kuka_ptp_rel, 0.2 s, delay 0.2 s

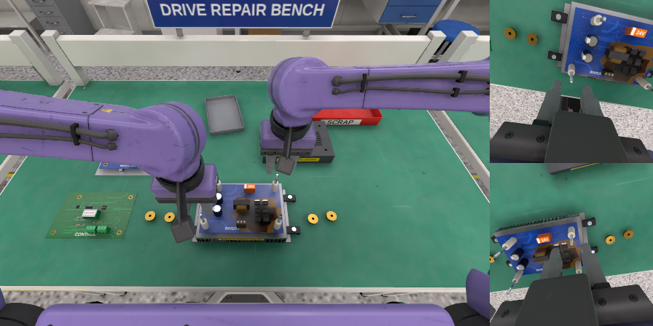R joints 127 35 69 118 -35 -93 102, 393 -77 163, 0 1 -100, -1 -100 -1, 32. L joints 136 41 69 137 -32 -89 111, 295 93 163, 0 0 -100, 0 -100 0, 32. Torso joints 718. Base. Head 0 56. Camera 121 0 572, 57 0 -82, 0 -100 0

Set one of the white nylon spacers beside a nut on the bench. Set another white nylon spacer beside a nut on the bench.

R: PTP_REL {A1 -3.06, A2 -0.42, A3 -1.33, A4 0.62, A5 -4.94, A6 2.80, A7 0.40}
L: PTP_REL {A1 -3.56, A2 -1.28, A3 -2.18, A4 0.74, A5 -6.73, A6 3.09, A7 1.44}
SET_torso({t1 -0.8})
